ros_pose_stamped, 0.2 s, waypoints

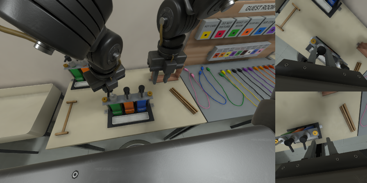R 364 -140 1036, 0 0 -100, 1 -100 0, 35. L 366 68 1024, 27 14 -95, 47 -88 0, 26. Base. Camera 122 -11 1315, 58 -9 -81, -15 -99 0
right_pose: {position: {x: 0.3640, y: -0.1397, z: 1.0360}, orientation: {x: -1.000, y: -0.004, z: 0.000, w: 0.001}}
right_gripper: {position: 0.0352}
left_pose: {position: {x: 0.3660, y: 0.0685, z: 1.0237}, orientation: {x: -0.959, y: -0.239, z: -0.150, w: 0.038}}
left_gripper: {position: 0.0257}
base: {forward: 0.0000, left: 0.0000, turn_left: 0.000}

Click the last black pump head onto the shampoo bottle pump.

right_pose: {position: {x: 0.3646, y: -0.1398, z: 1.0357}, orientation: {x: -1.000, y: -0.004, z: 0.001, w: 0.001}}
left_pose: {position: {x: 0.3660, y: 0.0674, z: 1.0175}, orientation: {x: -0.959, y: -0.239, z: -0.149, w: 0.038}}
left_gripper: {position: 0.0168}
